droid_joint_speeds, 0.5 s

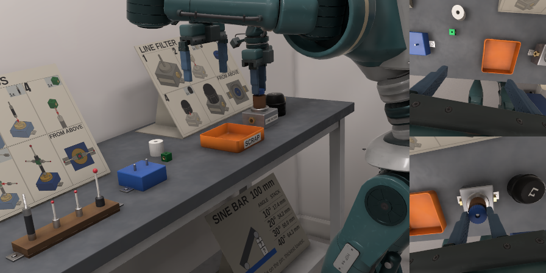R joints 99 22 -108 94 -83 75 -125, 462 -59 112, 0 1 -100, 25 -97 -1, 33. L joints 102 52 -92 116 -80 93 -116, 401 202 213, 0 0 -100, 0 -100 0, 110. Torso joints 432. Base. Camera -503 1033 428, 71 -64 -30, -68 -73 -8

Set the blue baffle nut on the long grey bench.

[-0.04, 0.01, 0.05, 0.00, -0.05, 0.03, -0.92, 0.83, 0.00, 0.00, 0.00, 0.00, 0.00, 0.00, 0.00, 0.00, 0.000, 0.000, 0.000, 0.000]
